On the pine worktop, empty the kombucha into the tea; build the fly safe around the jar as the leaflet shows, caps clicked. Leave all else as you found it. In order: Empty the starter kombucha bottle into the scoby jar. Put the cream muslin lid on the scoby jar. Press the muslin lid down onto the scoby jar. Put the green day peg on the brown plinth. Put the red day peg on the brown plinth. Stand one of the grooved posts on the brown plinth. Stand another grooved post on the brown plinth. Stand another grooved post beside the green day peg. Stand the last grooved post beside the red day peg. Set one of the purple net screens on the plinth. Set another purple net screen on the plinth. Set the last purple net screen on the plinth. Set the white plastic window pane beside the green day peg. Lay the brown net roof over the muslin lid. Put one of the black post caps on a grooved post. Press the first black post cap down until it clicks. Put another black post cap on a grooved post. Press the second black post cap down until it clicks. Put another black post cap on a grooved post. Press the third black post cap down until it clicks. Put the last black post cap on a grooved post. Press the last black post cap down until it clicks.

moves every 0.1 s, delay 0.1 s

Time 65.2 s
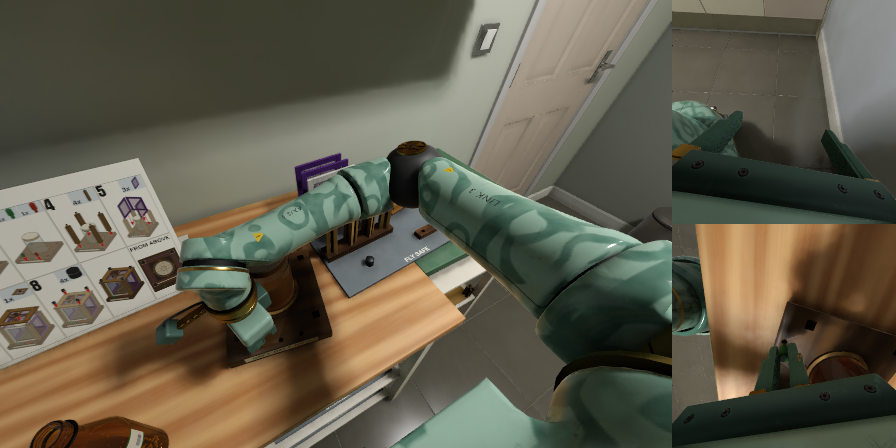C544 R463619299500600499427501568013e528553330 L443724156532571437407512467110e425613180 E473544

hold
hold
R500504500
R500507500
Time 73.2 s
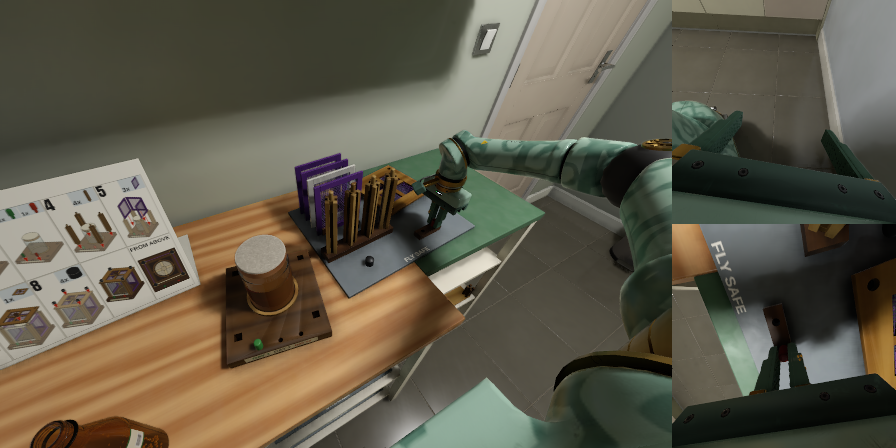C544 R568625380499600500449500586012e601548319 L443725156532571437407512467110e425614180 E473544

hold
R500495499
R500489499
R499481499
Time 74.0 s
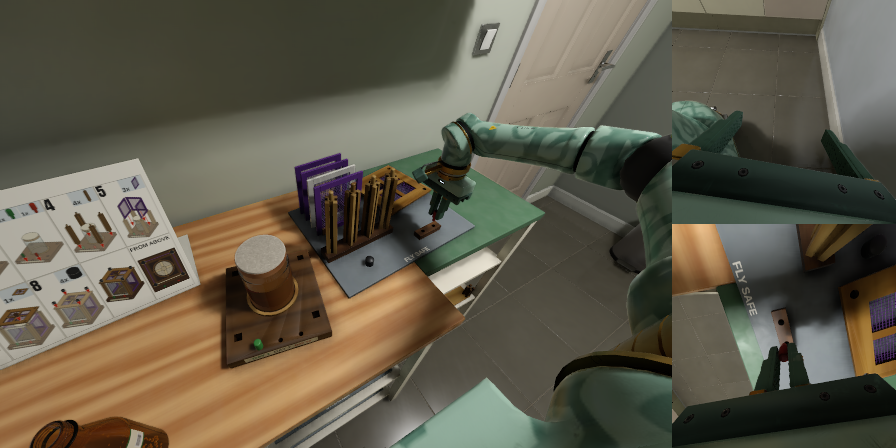C544 R563612376500600501449499586012e604543317 L443725156532571437407512467110e425614180 E473544

R465475468500499500500
R461479466500497500500
R458484466499494500500e493492506
R455489468499491500500
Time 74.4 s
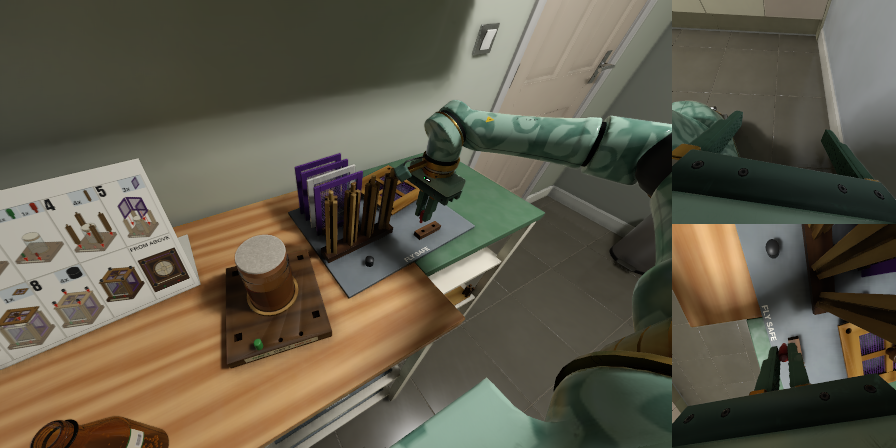C544 R547603362500600501445499584012e604540317 L443725156532571438407512467110e425613180 E473544

R452492470499488500500
R451496471499485501500
R451499472499483501500
R451501473499482501500
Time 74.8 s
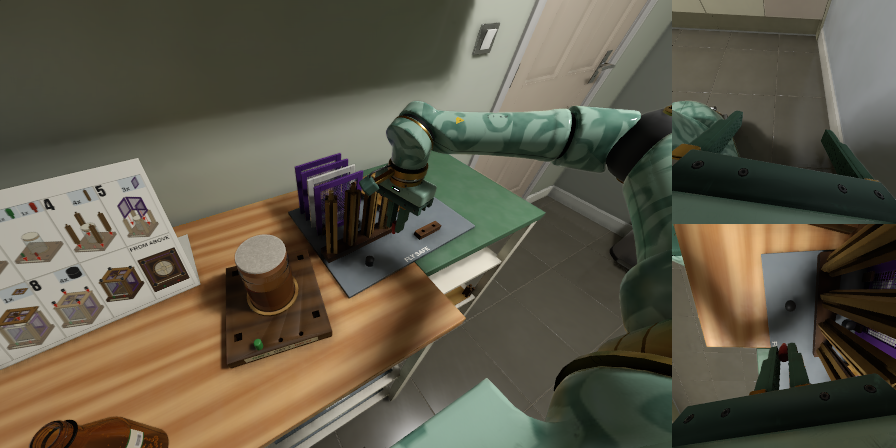C544 R527601350500600500429500570012e594539324 L443724156532571437407512467110e425613180 E473544

R451502473500482500500
R451503470500482500500
R454503468499482501500
R456503464499483501500
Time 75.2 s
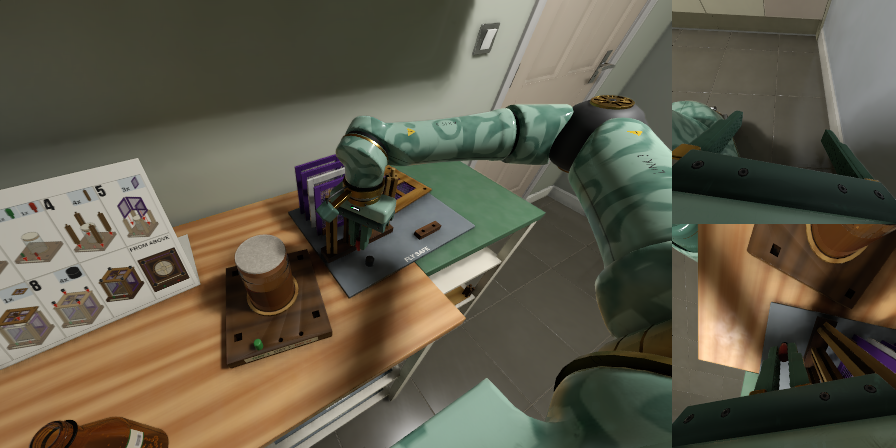C544 R507603337500600500413500549012e578539331 L443724156532571437407512467110e425613180 E473544

R460502462500485501500
R464502457500487501500
R468503455500489501500
R472508454499491500500
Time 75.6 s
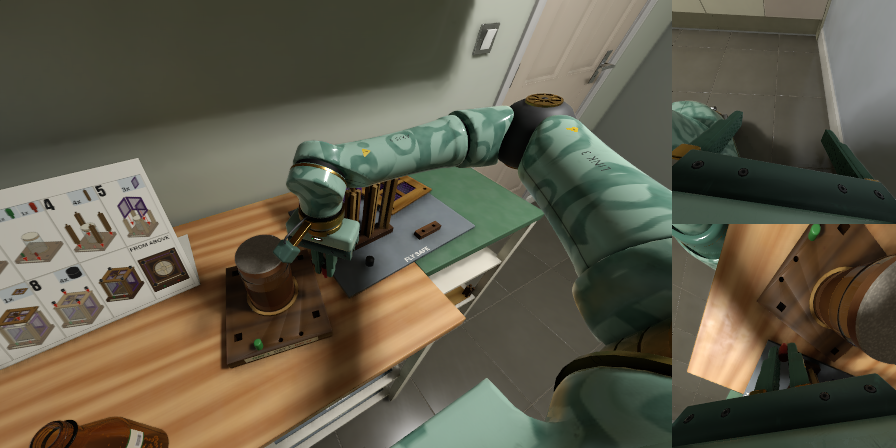C544 R491604320500600500405500531012e561540335 L443724156532571437407512467110e425613180 E473544

R476513458499492500500
R483520467500494501500
R489525477500496501500
R494525487
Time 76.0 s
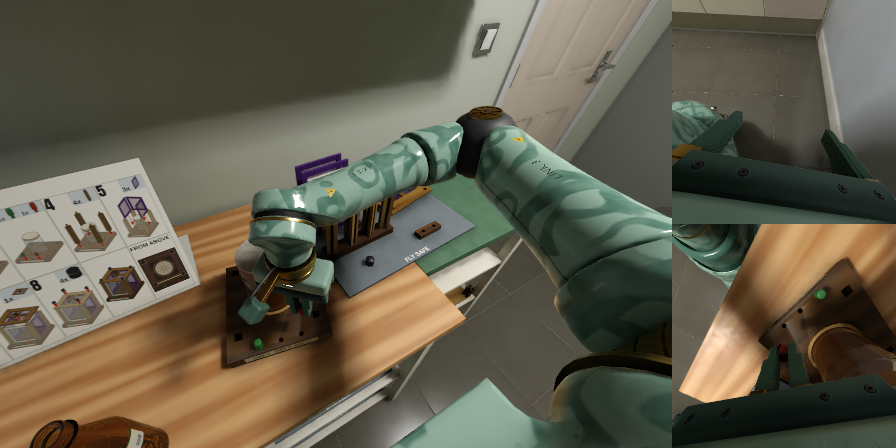C544 R483610307500600500403500523012e550544335 L443724156532571438407512467110e425613180 E473544

R497520495
R499514498
R500508499
R501503500
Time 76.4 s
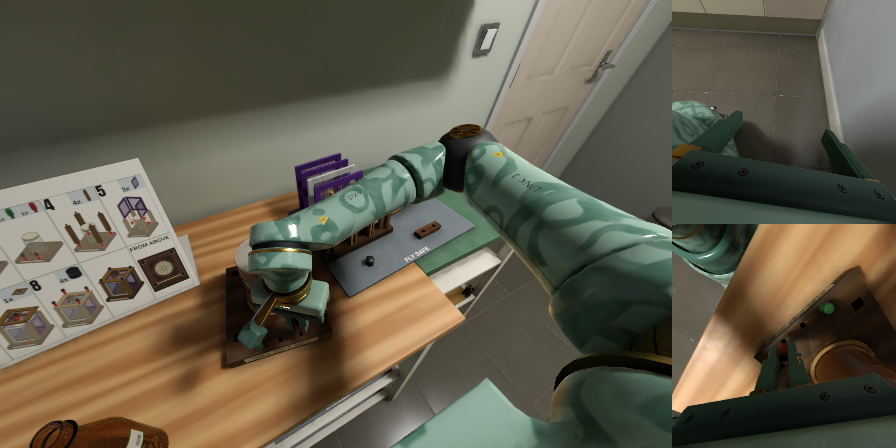C544 R482618304500600500403500522012e547550334 L443724156532571438407512467110e425613180 E473544

R501501500
hold
hold
hold
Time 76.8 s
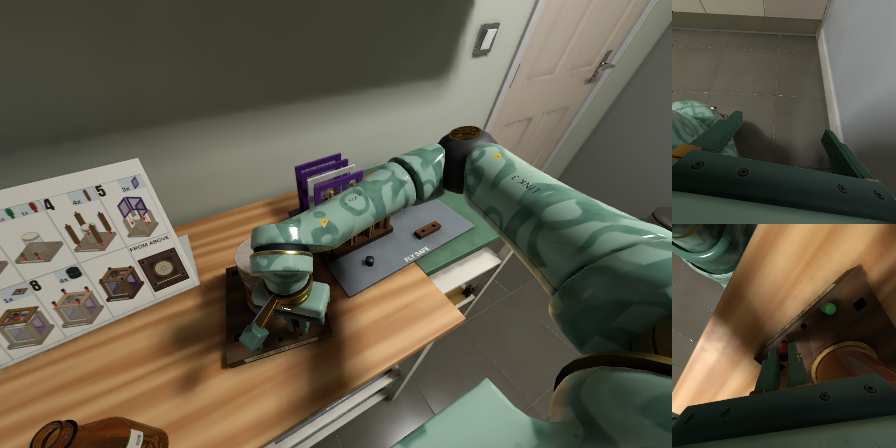C544 R482619304500600500403500522012e547550334 L443724156532571437407512467110e425613180 E473544

hold
hold
R500503501
R500507501
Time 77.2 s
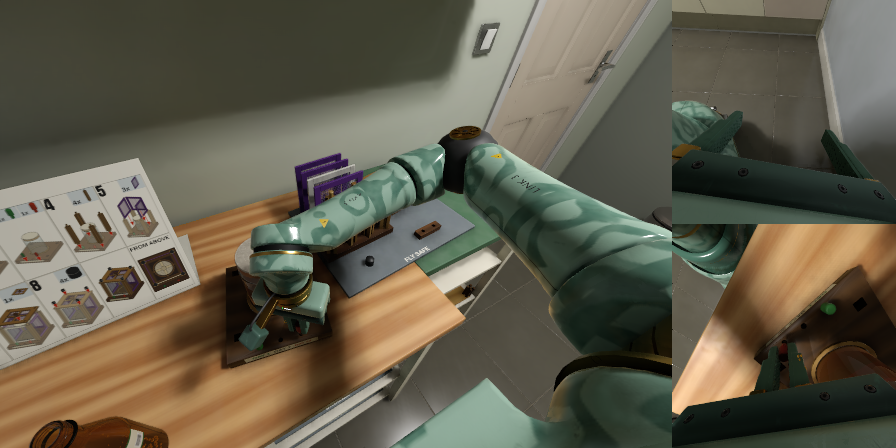C544 R482619305500600500403500522012e547550334 L443724156532571438407512467110e425613180 E473544

R500508500
R500506500
R500506500
R500506500
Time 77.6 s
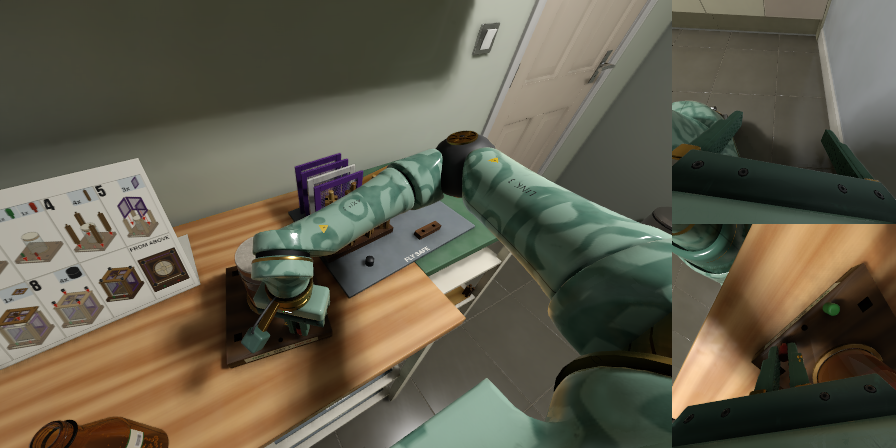C544 R482623305500600500403500522012e546552334 L443724156532571438407512467110e425613180 E473544

hold
hold
hold
R500504500
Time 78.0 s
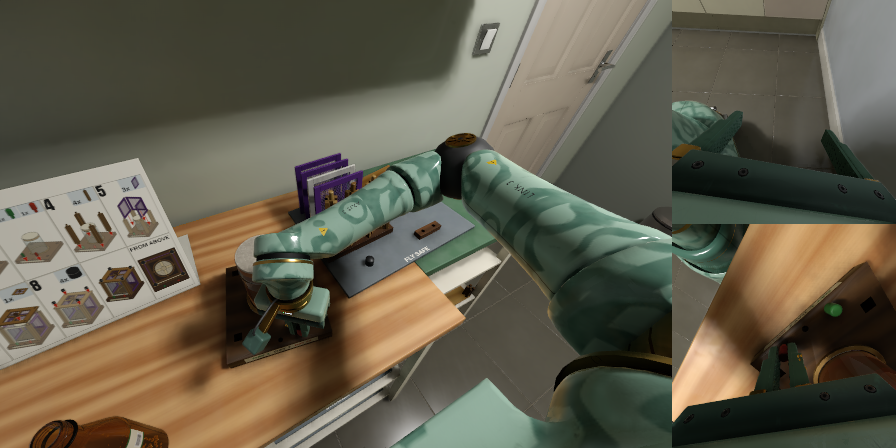C544 R482623305500600500403500522012e546553334 L443724156532571438407512467110e425613180 E473544

R500508500
R500510500
R500509500
R500507500
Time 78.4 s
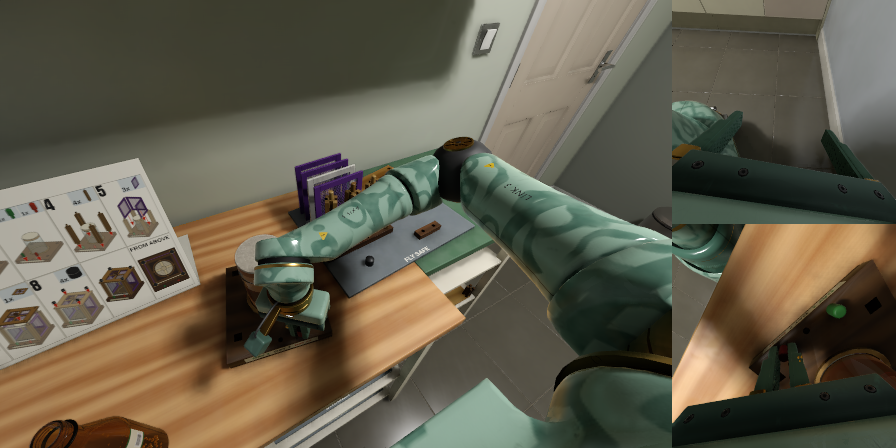C544 R482625305500600500403500522013e546554334 L443724156532571438407512467110e425613180 E473544

hold
hold
R500503500
R500500500500499500520
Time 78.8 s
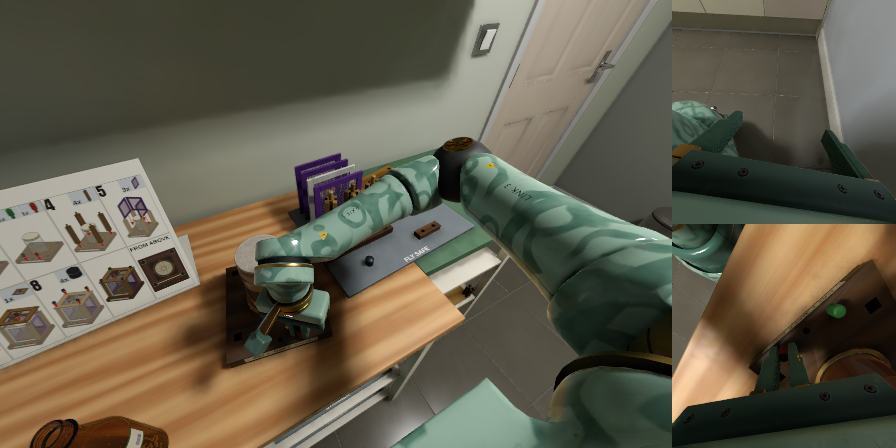C544 R482625305500600500403500522012e546554334 L443725156532571438407512467110e425613180 E473544

hold
R500500500500500500500
hold
hold
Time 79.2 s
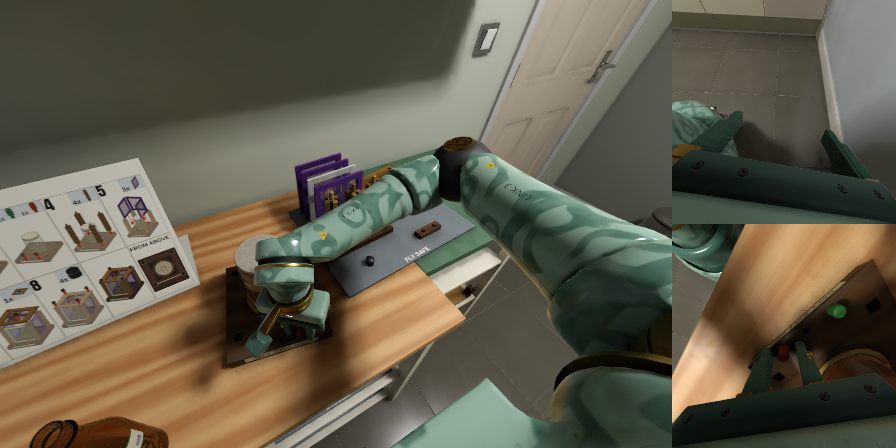C544 R482626305500600500402500522032e546554334 L443724156532571438407512467110e425613180 E473544

hold
R500494500
R500487500
R500476500
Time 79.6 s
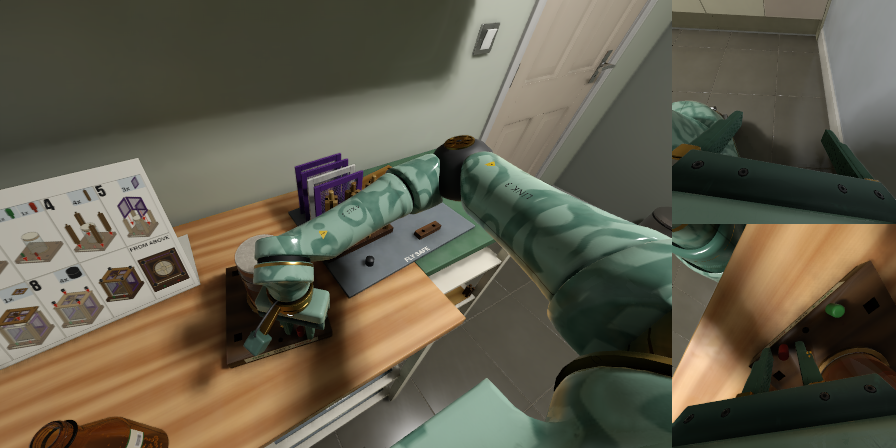C544 R482624305500600500402500522032e546553334 L443724156532571437407512467110e425613180 E473544

R500466501500501500511
R497455503500504501500
R494448505500507502500
R492448510499512503500
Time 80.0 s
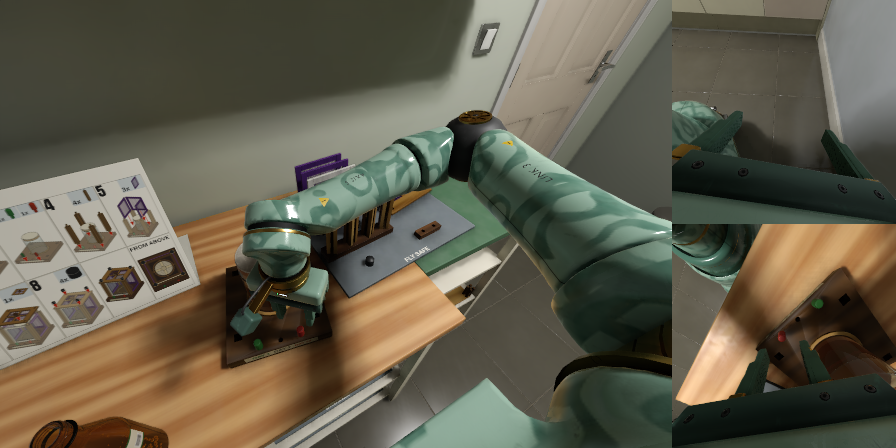C544 R481605306498600500404498527043e548542335 L443724156532571437407512467110e425613180 E473544

R490450514499516504500
R493453521499518504500
R499458527498519505500
R504462533498519505500
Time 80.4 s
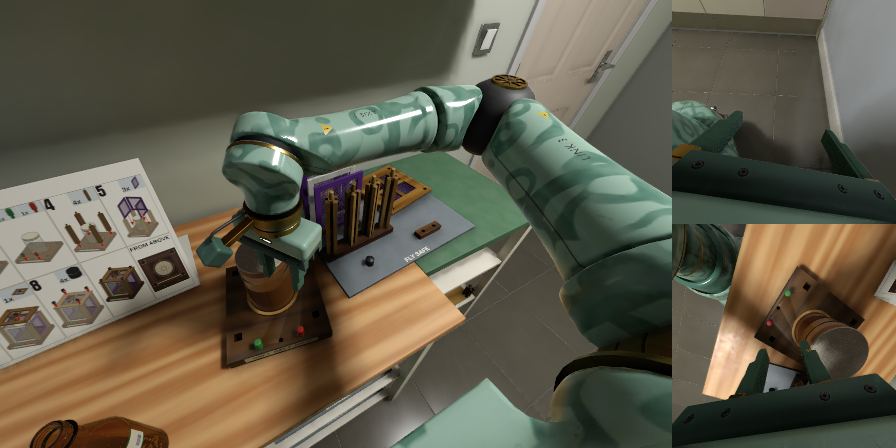C544 R478585314491600499414493550043e553533335 L443724156532571438407512467110e425613180 E473544

R508465537498519505500
R510470538497519505500
R512474537497519505500
R513481535497518504500
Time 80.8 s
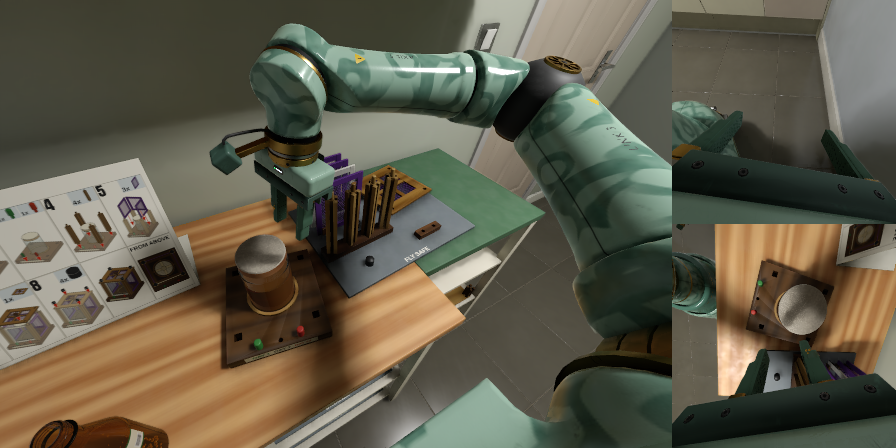C544 R482573328484599498429490570043e561530334 L443724156532571438407512467110e425613180 E473544

R512486533497519504500
R511491530496519505500
R512495528496519505500
R513500525496518504500
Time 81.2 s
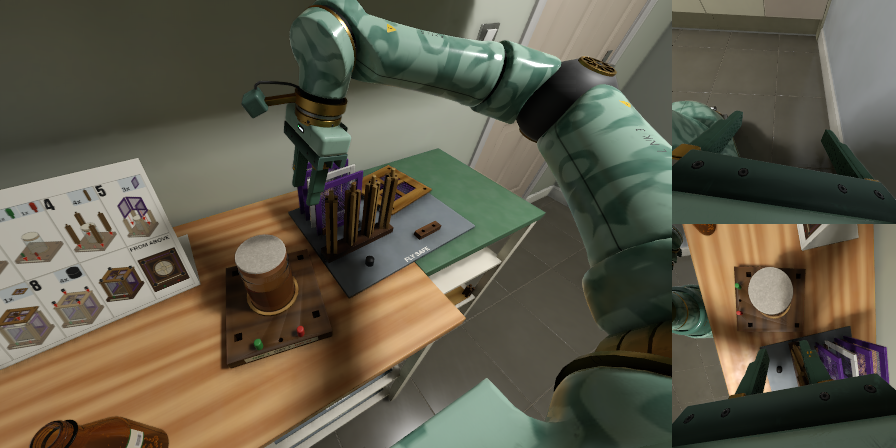C544 R488568343476597498455491589043e571530332 L443724156532571437407512467110e425613180 E473544

R513503524495518504500
R512506523495518505500
R511508522495517505500
R510511519495514504500
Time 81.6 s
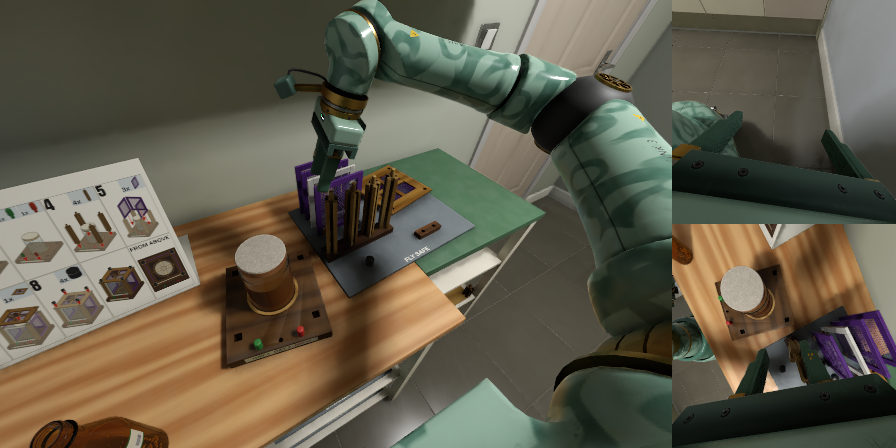C544 R493570353469595498480496598043e577535331 L443724156532571437407512467110e425613180 E473544

R508514515496512503500
R505512508498507501500
R502508503
R500505501500501500500
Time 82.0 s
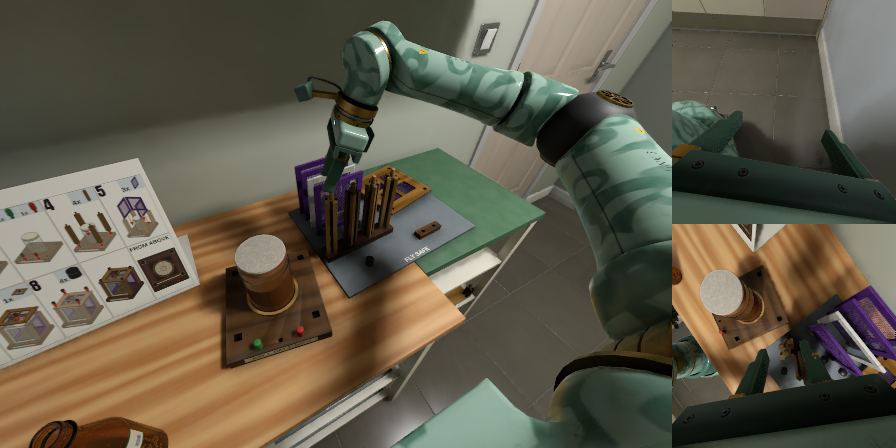C544 R495575357466594497491499600043e579538331 L443724156532571438407512467110e425613180 E473544

R500502500
hold
hold
hold
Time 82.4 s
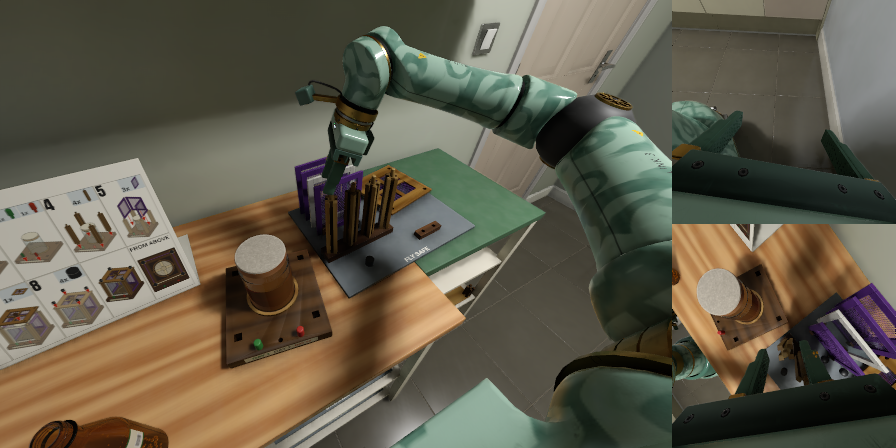C544 R495575357466594498492500600043e579538331 L443724156532571437407512467110e425613180 E473544

hold
R500502500500503500500
R500507499500505501500
R501515499500506501500
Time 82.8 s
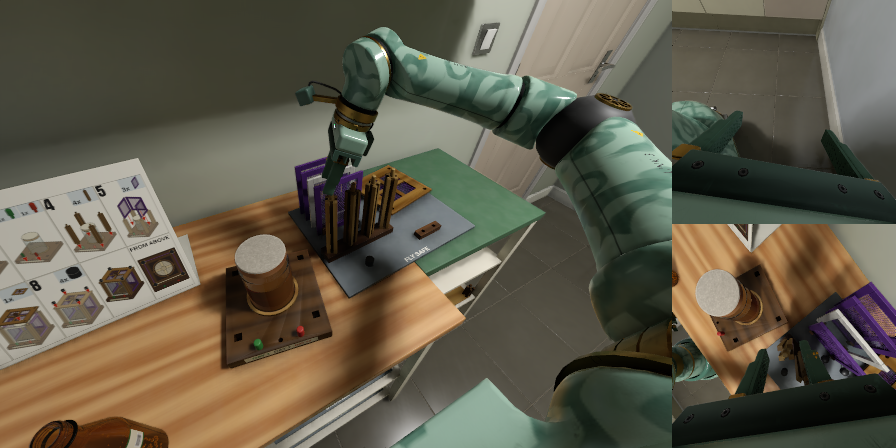C544 R495577357465594499495499600043e580539331 L443724156532571437407512467110e425613180 E473544

R501522499500504500500
R501526500500502500500
R500527500500501500500
R500526499
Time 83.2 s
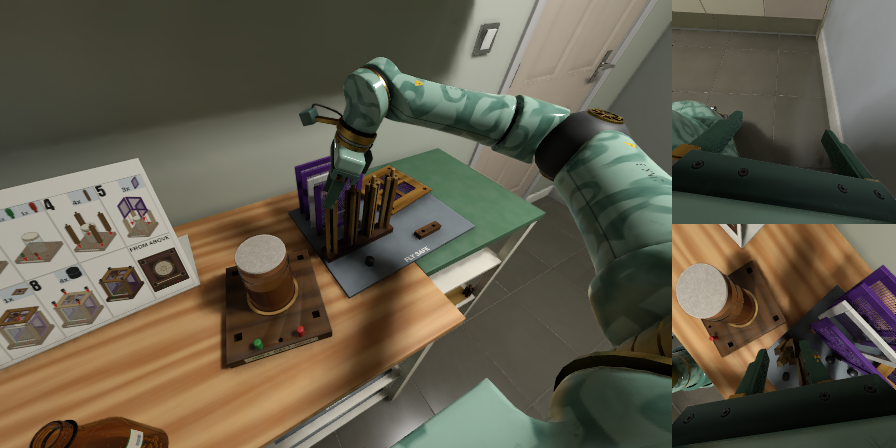C544 R495586357465594500499499600043e581543330 L443724156532571438407512467110e425613180 E473544

R500524499
R500518500
R500512500
R500506500
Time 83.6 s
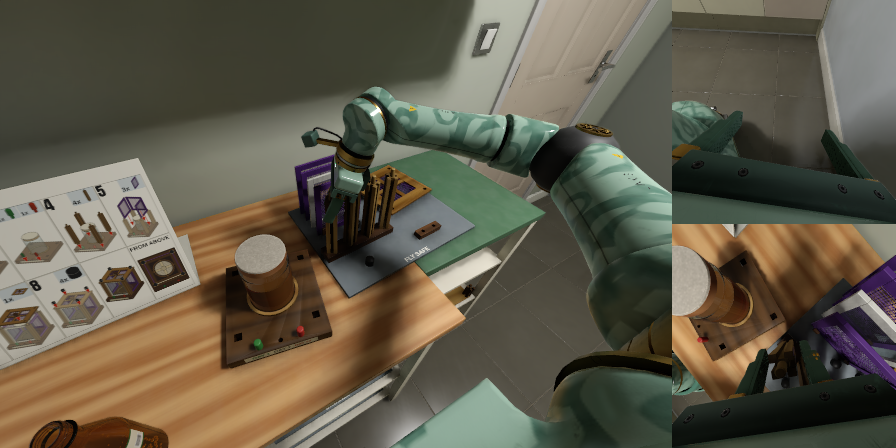C544 R495595357465594500500500600043e581548330 L443724156532571437407512467110e425613180 E473544

hold
hold
R501499499500500500460
R500499499500500500460
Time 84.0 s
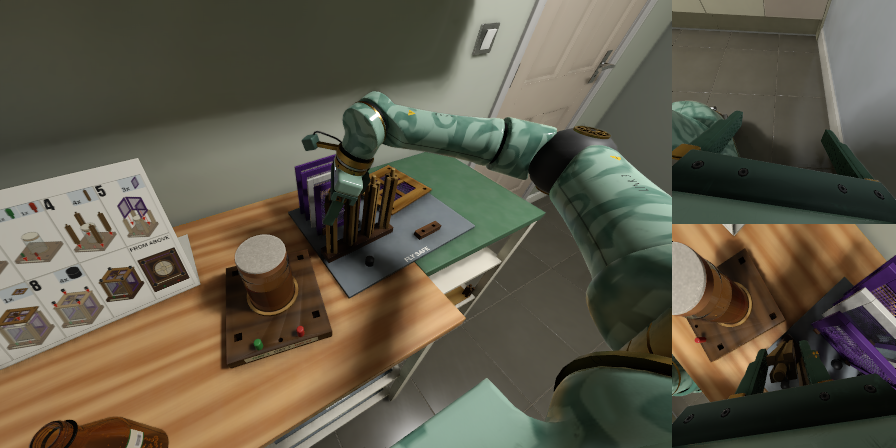C544 R495596357465594500500500600042e582548330 L443724156532571437407512467110e425613180 E473544

R500499500500500500460
R500500500500500500490
R500500500500500500490
R500500499500500500490
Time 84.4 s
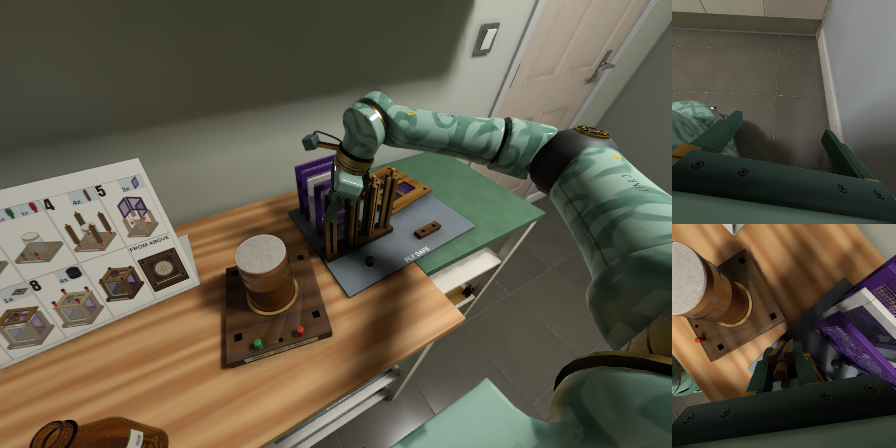C544 R495596357465594500500499600026e581548330 L443724156532571438407512467110e425613180 E473544

hold
hold
hold
hold
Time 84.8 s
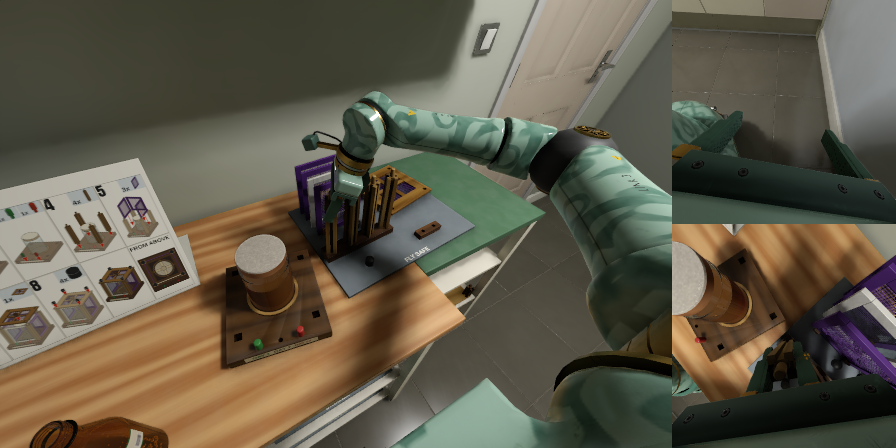C544 R495596357465594501500499600026e581548330 L443724156532571437407512467110e425613180 E473544

R500495500
R500488500
R500479500
R498474499500499500500
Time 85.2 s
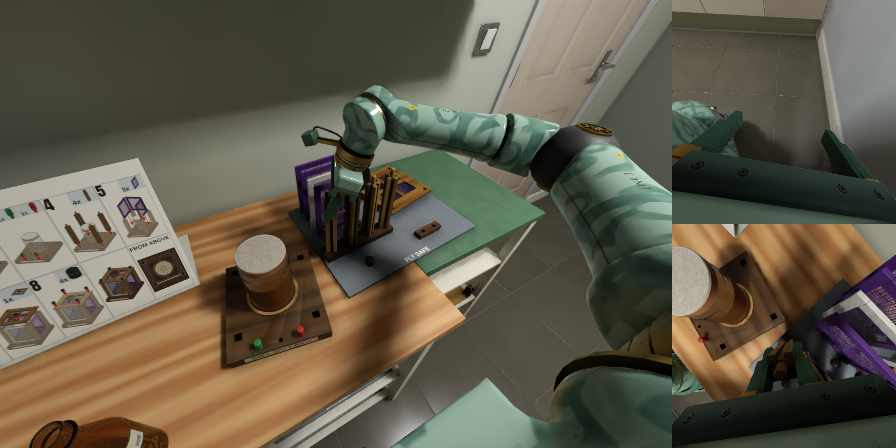C544 R495591357465594500500500600026e581546330 L443724156532571437407512467110e425613180 E473544

R490473497500497500500
R478474495500495500500
R465478492500493500500
R454483489500492500500
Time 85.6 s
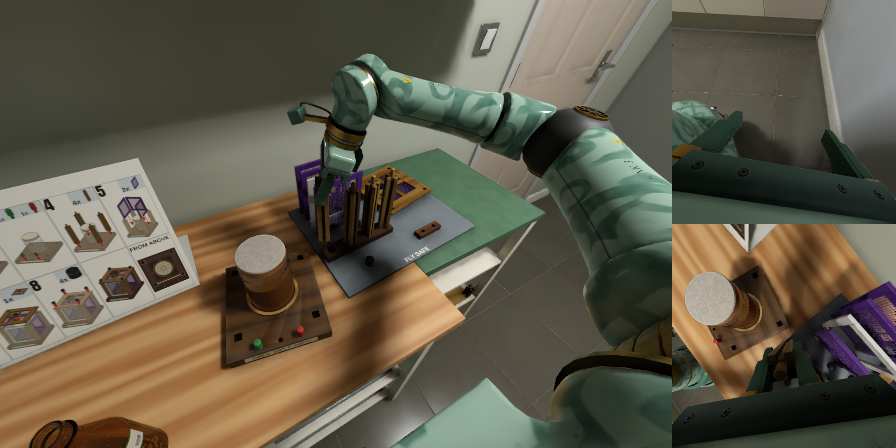C544 R487581355465594498493500600026e573541333 L443724156532571437407512467110e425613180 E473544

R448489486500491500500
R446494485500492500500
R446498484500493501500
R447502483500493501500
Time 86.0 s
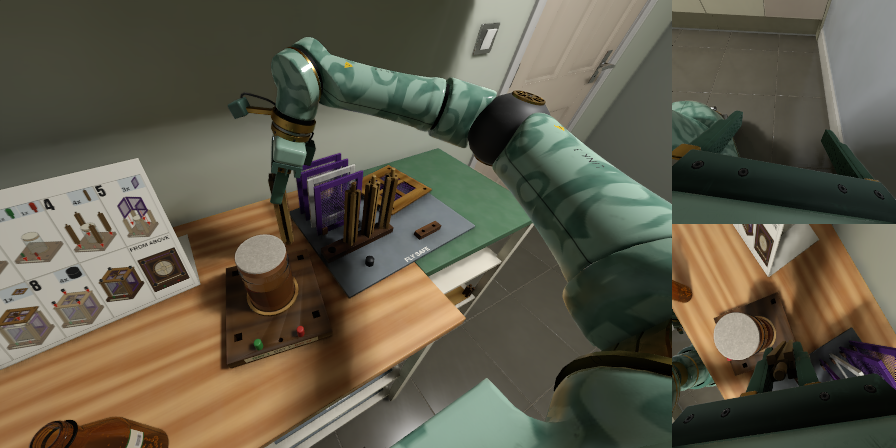C544 R467578350466594493482501598026e557539335 L443724156532571437407512467110e425613180 E473544

R450507482500494501500
R452511482501494500500
R459514484501495500500
R468516486500497501500
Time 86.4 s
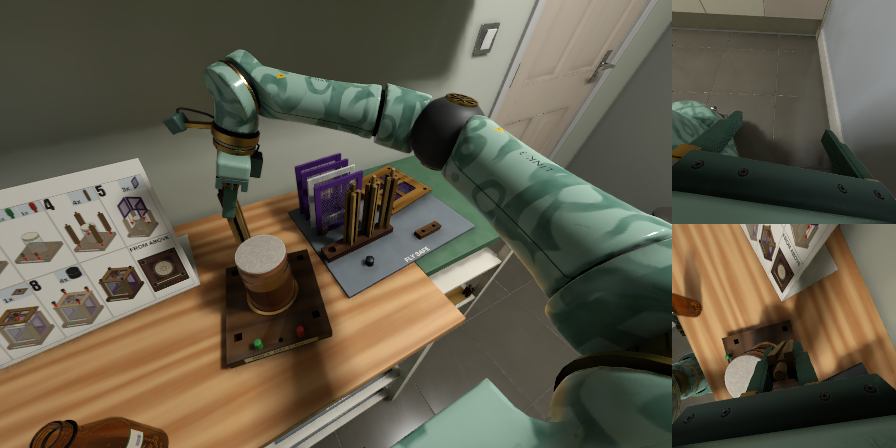C544 R444582342468594490472501596026e533540332 L443724156532571437407512467110e425613180 E473544

R480517491500498501500
R489516495
R495512498
R499508500
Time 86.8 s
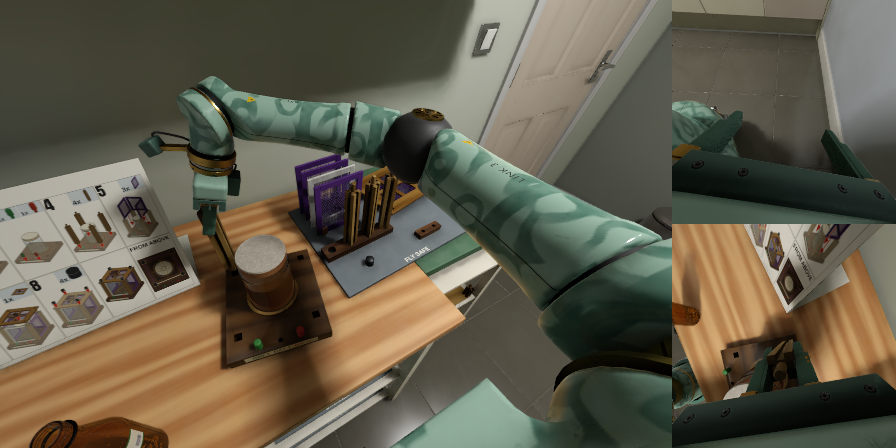C544 R438588340467594489470500596026e527543330 L443724156532571437407512467110e425613180 E473544

hold
hold
hold
hold
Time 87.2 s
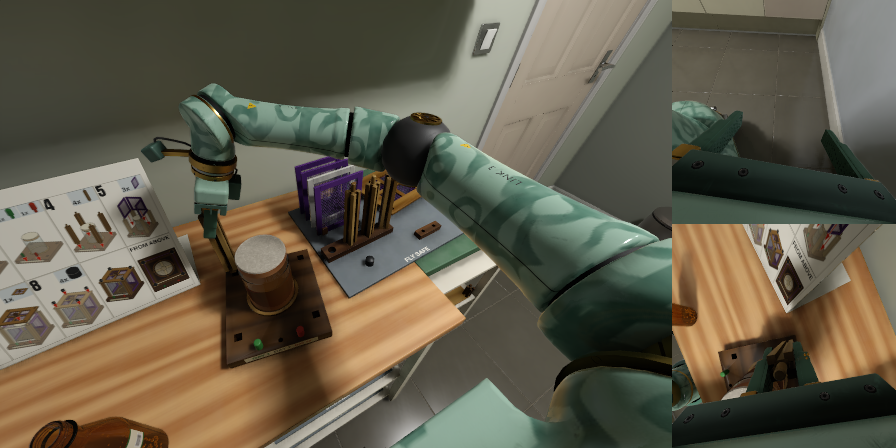C544 R438589340467594489470500596026e527544330 L443724156532571437407512467110e425613180 E473544

hold
hold
hold
R501503500
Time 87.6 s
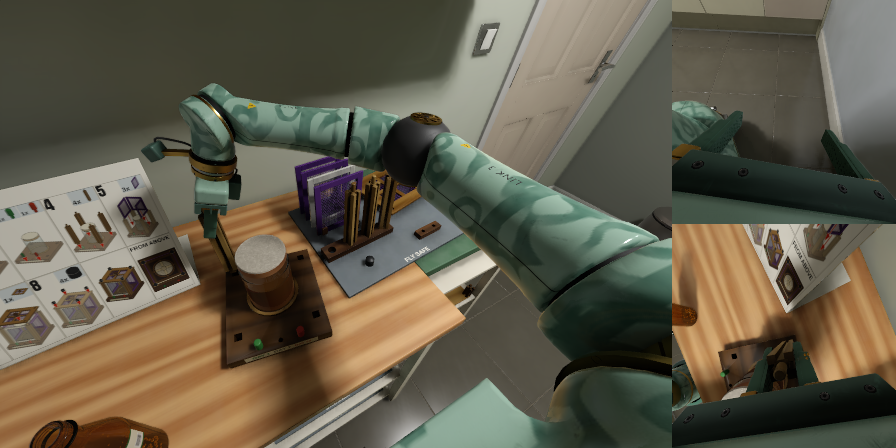C544 R438589340467594489471500596026e527544330 L443724156532571437407512467110e425613180 E473544

R501507500
R501508500
R500506500
R500505499
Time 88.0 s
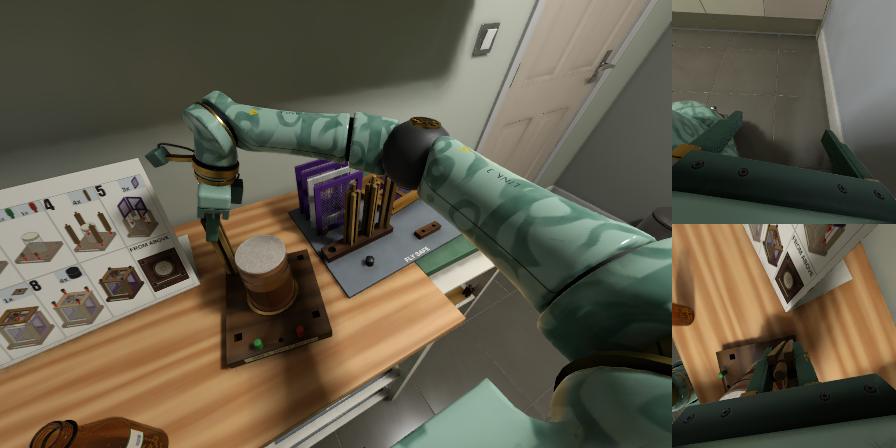C544 R438592340467594489471500596026e527546330 L443724156532571437407512467110e425613180 E473544

R500505499
R501507499
R500508500
hold
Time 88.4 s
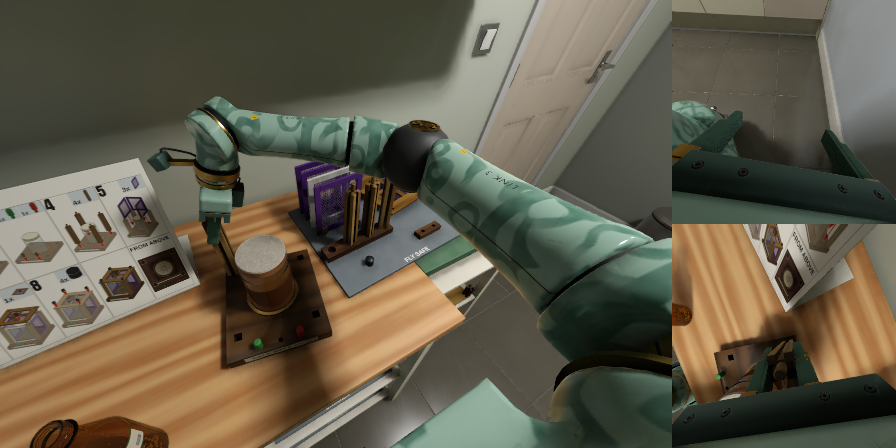C544 R438594340467594490471500596026e527547331 L443724156532571438407512467110e425613180 E473544

R500505500
hold
hold
R500508499
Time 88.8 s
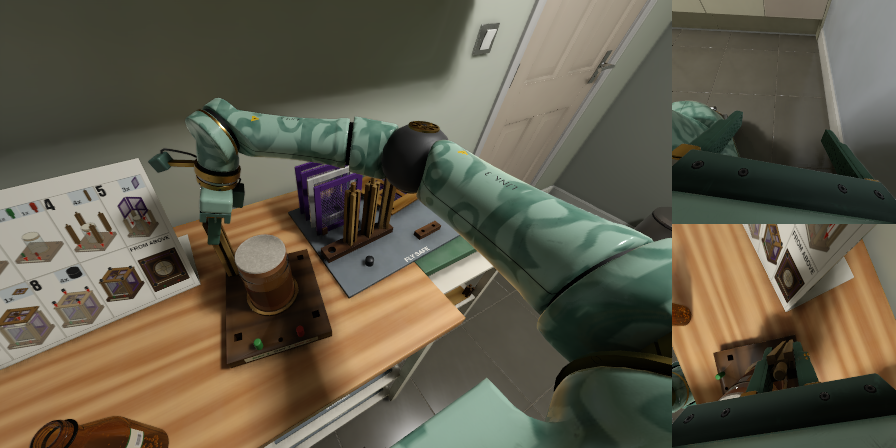C544 R438594340467594490471500596026e527547331 L443724156532571438407512467110e425613180 E473544

R500511499
R499513499
R499513499
R499511499
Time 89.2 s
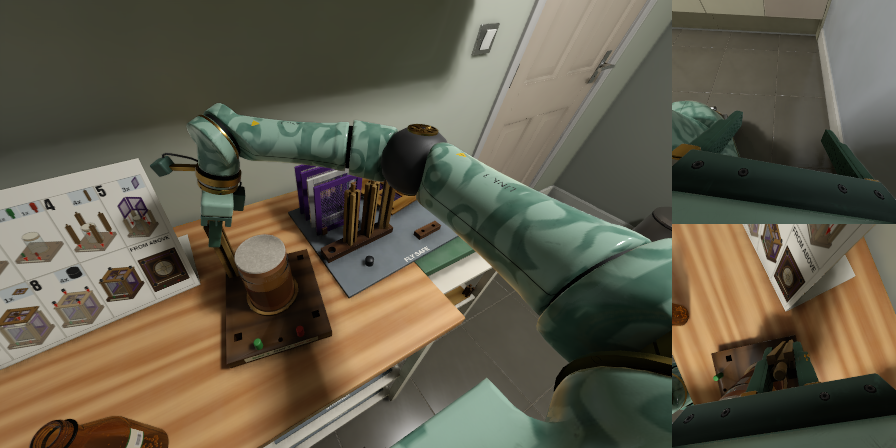C544 R438596340467594490471500596026e527548330 L443724156532571438407512467110e425613180 E473544

hold
hold
hold
hold
